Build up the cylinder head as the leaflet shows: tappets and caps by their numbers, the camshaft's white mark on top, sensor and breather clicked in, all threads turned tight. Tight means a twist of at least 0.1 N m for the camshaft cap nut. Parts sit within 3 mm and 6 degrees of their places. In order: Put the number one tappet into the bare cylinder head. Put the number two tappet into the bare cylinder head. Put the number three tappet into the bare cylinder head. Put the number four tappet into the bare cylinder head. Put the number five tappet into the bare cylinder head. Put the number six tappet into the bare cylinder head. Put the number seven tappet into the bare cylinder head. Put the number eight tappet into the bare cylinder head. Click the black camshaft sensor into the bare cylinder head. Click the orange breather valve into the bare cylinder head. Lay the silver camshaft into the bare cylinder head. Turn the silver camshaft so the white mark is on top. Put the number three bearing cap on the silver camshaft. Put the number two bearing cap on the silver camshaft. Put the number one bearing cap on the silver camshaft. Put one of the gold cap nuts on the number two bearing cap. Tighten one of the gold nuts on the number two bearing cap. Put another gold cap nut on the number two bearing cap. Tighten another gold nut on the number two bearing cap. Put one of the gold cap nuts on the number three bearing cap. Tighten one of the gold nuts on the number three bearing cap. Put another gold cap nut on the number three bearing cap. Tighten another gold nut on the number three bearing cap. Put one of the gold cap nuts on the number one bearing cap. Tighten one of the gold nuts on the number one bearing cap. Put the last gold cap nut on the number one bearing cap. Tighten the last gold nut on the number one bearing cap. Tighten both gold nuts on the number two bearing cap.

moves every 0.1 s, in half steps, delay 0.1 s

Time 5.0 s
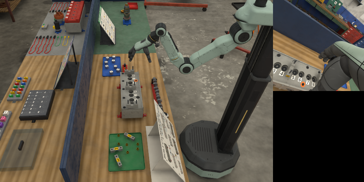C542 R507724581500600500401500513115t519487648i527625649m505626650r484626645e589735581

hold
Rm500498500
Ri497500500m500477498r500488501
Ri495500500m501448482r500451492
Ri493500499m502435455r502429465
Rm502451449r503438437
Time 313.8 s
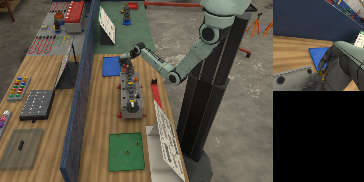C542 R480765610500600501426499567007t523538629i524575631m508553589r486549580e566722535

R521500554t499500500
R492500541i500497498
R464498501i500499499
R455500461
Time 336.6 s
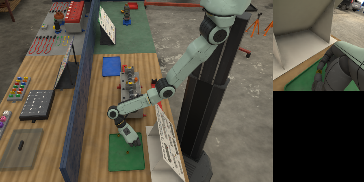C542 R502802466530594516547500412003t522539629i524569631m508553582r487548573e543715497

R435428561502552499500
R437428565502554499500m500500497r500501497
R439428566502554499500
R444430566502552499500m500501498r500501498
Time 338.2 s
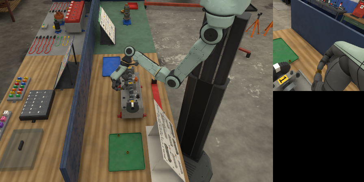C542 R476752537516595473410503457003t522539629i524569631m508554575r487551567e562722527

R529490615497552499500
R533494616497552499500
R533500614497552499500
R532506612498552501500
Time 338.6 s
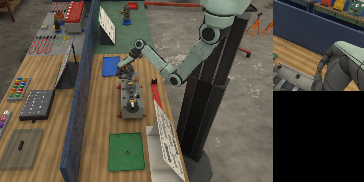C542 R481750562505594467400503495003t522539629i524569631m508554575r487551567e568723532

R532512612500552500500
R531514610503554501500
R531518610503554501500
R530522608503552501500
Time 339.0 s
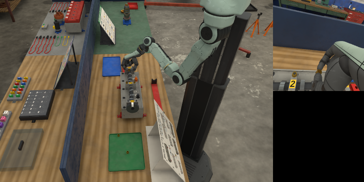C542 R487751587490593466406503535003t522539629i524569631m508554575r487551567e573723535

R529524605505552502500
R526526597505550502500
R519530568504534500500
R509532535504518499500
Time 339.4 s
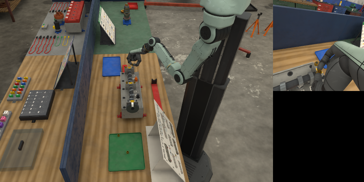C542 R493756610476593473427501568003t522539629i524569631m508554575r487551567e576723537

R502522512
R498510501
hold
hold
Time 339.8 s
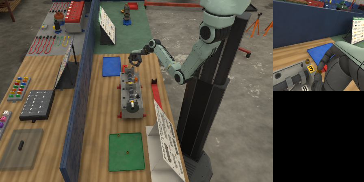C542 R494760615475594476432500574004t522539629i524569631m508554575r487551567e577723537

R499502498506500500500
R497504497511500500500
R496508495511500500500
R497512497508500499500
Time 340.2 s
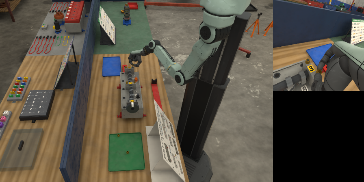C542 R494761615475595480432497574004t522539629i524569631m508554575r487551567e577724535

R497514499
R499516498
hold
R500502500
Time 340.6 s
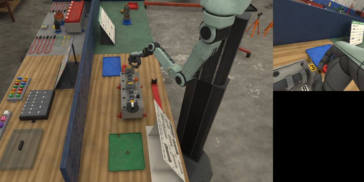C542 R493764615475596484432495574003t522539629i524569631m508554575r487551567e578725533

hold
hold
hold
hold
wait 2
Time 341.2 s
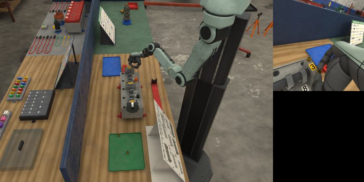C542 R493764615475595484432495574003t522539629i524569631m508554575r487551567e578725533

Rt501504499i501496498
R500498500500498500500t501500500i500499500
Rt500499500i500501500
R500498500502500499500
R500500500503502497500t500499500i500502500
R499500498505502492500t500498500i500502500
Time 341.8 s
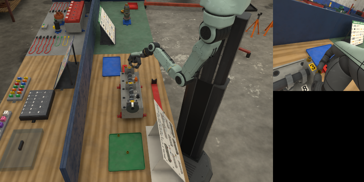C542 R493764615475596484432495573005t523538629i524570632m508554575r487551567e578725533

R500498500509502484500t500497500i500503500
R500498500514502480500i500503500m500499502r500499502
R500498500515500477500t499500500i500503499m500499507r500499506
R500498500515500477500t500502500m500498509r500497508
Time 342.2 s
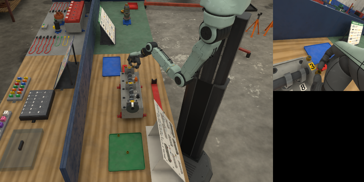C542 R494764615485598491433497574009t522536629i524573631m508554576r487551567e576725533

R500498500513500482500m500499509r500498508
R501498502508500488500m500500507r500499506
R511500511r500500504
R519500521499500498500m500501503r500500503
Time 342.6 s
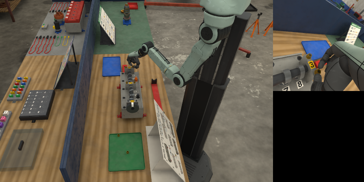C542 R495764616499600500432499574007t522537629i524575631m508552586r487548577e574724532

R509500522
R491500516
R468500489
R456500463
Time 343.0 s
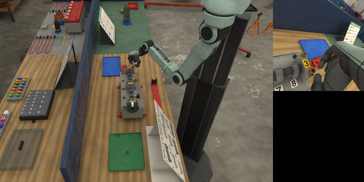C542 R496764620499600500432500574007t522537629i524575631m508553589r487548580e573723535

R480500452
R506500453t510502500
R529502487t509503499
R540502527t502501500
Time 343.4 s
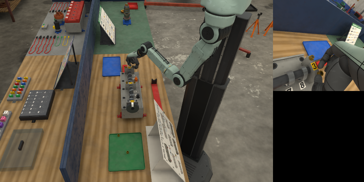C542 R493764612499600500432500574008t521537629i524575631m508553589r487548580e574725531

R525502548t499500500
R495502543t498500500i499497499
R464498505
R451500467
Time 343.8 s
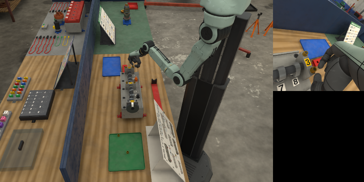C542 R496764619499600499432500574007t522538629i524575631m508553589r487548580e573723534

R477500451502500499500
R507502450
R532502488t510503499
R543500529t502501499
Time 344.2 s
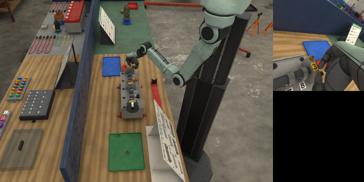C542 R493764612500600500432500574008t521537629i524575630m508553589r487548580e574725531

R525502550
R492502541t498500500
R464498505i500499500
R453498466
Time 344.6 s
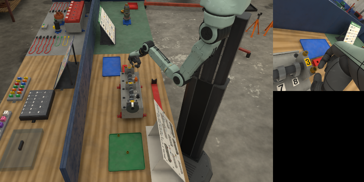C542 R496764619500600500432500574007t523538628i524575630m508553589r487548580e573723534

R477500451
R508502452
R532502488t509503499
R543500529t502501500
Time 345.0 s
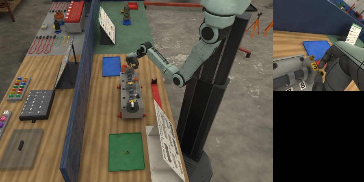C542 R493764612500600500432500574008t521537629i524575631m508553589r487548580e574725531

R525500550
R492502541
R464500505
R453500466
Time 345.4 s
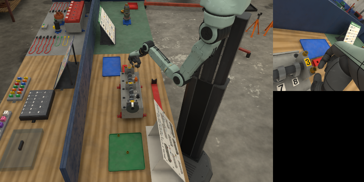C542 R496764619500600500432500574007t523538629i524575631m508553589r487548580e573723534

R477500451
R506500453
R531502492t507503498
R547502527t501501499
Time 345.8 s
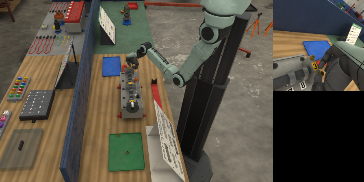C542 R493764612500600500432500574007t522537629i524575631m508553589r487548580e574725531

R540502532
hold
R507498502
hold
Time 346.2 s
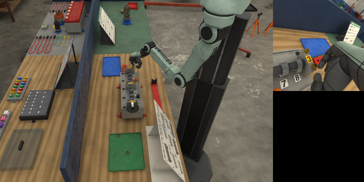C542 R499764616499600500432500574006t523538628i524575631m508553589r487548580e576725531

hold
hold
hold
R501500502
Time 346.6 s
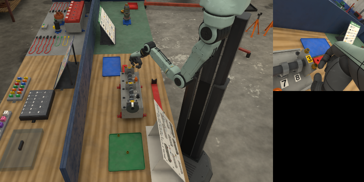C542 R499764616500600500432500574006t523538628i524575631m508553589r487548580e576725531

hold
hold
R485502516
R469502527
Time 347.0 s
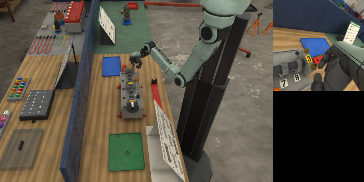C542 R499764616500600500432500574006t523538628i524575631m508553589r487548580e576725531

R456500504
R454500470
R479498450
R507500450
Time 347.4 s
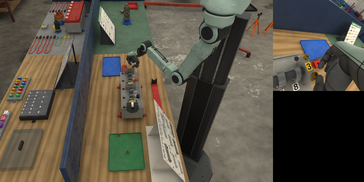C542 R493765618500600500433500574008t513537628i524575631m508553589r487548580e571723534

R526502484t510502500
R540502526t502501500
R522502547
R492500541t499500500
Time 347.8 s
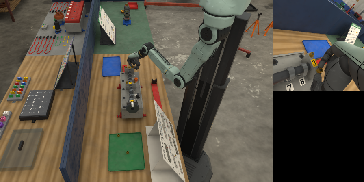C542 R496765614500600501432499573008t523538629i523577632m508553589r487548580e575725531

R464498505
R453500466
R476500449t502500500
R507500450
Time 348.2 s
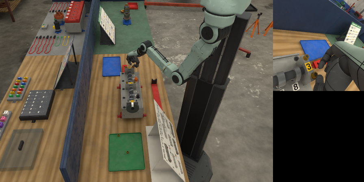C542 R493765618500600500433500574007t513538628i524575631m508553589r487548580e571723534

R529502480t511502500
R542502525t504501500
R522502547t501500500
R490502540
